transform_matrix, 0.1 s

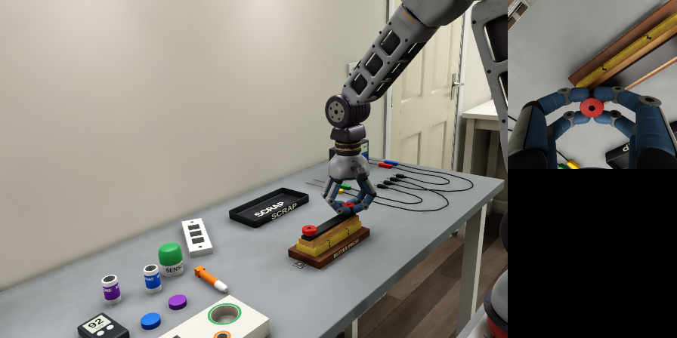R 717 -45 62, 0 0 -100, 57 82 0, 5, tips 19 -11 128, 18 10 128, -18 9 128, -18 -10 129. Base. Camera 189 740 483, 70 -64 -30, -69 -72 -7
matrix: -0.820 0.572 0.000 0.717 0.572 0.820 -0.003 -0.045 -0.002 -0.002 -1.000 0.062; gripper: 0.005; thumb: 0.019 -0.011 0.128; index: 0.018 0.010 0.128; middle: -0.018 0.009 0.128; ring: -0.018 -0.010 0.129
base: 0.000 0.000 0.000

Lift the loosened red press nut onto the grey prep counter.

matrix: -0.993 0.119 -0.004 0.717 0.119 0.993 0.000 -0.045 0.004 -0.001 -1.000 0.063; gripper: 0.000; thumb: 0.018 -0.010 0.127; index: 0.018 0.006 0.126; middle: -0.018 0.005 0.126; ring: -0.018 -0.005 0.126
